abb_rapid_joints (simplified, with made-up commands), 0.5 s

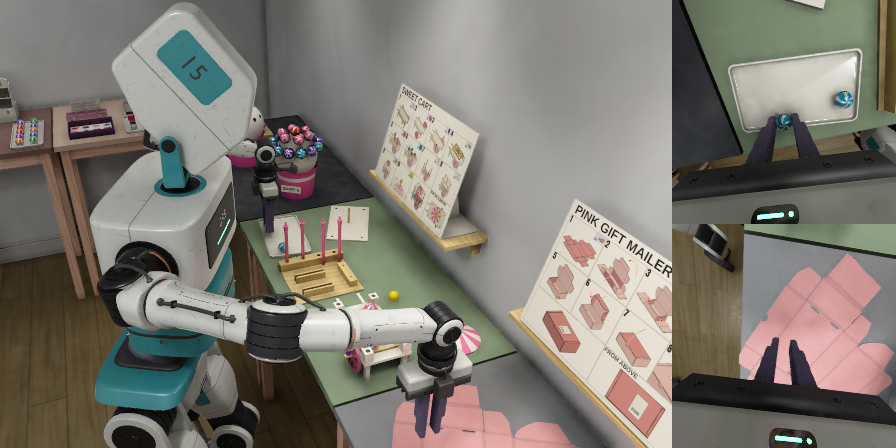R joints 103 27 -121 66 -68 72 -84, 583 -224 108, 0 0 -100, 89 45 0, 20. L joints 94 135 -111 113 80 -74 3, 109 591 33, 0 0 -100, 39 -92 0, 30. Torso joints 373. Base. Camera 481 -1050 1054, -8 85 -52, 99 10 1
T_ROB_R: MoveAbsJ [102.7,26.8,-121.0,65.9,-68.3,72.3,-84.3], v10, fine, tool0;
T_ROB_R: g_MoveTo 20.0;
T_ROB_L: MoveAbsJ [93.6,134.7,-110.9,112.9,80.2,-74.3,2.7], v10, fine, tool0;
T_ROB_L: g_MoveTo 29.6;
Set_torso [372.7];
Set_base [0.0,0.0,0.0];

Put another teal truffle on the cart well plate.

T_ROB_R: MoveAbsJ [103.0,26.8,-120.9,65.9,-68.2,72.7,-84.4], v10, fine, tool0;
T_ROB_L: MoveAbsJ [90.0,136.3,-94.4,117.3,87.9,-85.9,0.9], v200, fine, tool0;
T_ROB_L: g_MoveTo 28.7;
Set_torso [369.0];
Set_base [-0.1,0.0,0.0];
